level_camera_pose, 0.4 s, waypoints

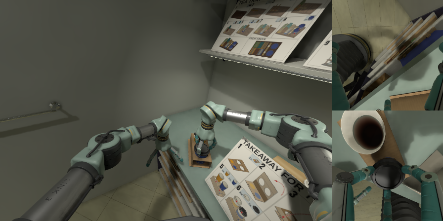R 201 545 463, 0 100 0, 44 0 -90, 69, tips 0 -42 146, 38 22 146, -37 21 146. L -17 622 464, 0 100 1, -16 -1 99, 142, tips 0 109 127, 93 -54 131, -95 -55 129. Base. Camera 655, 0 55 84, 100 0 0
R550636366500600500544500410069t500500500i500500500m500500500 L496655366500600501484499599142t500500500i500500500m500500500 B500500500

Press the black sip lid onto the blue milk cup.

R550636366500600500544500410091t500488500i509505500m491506500 Lt500500501i503498497
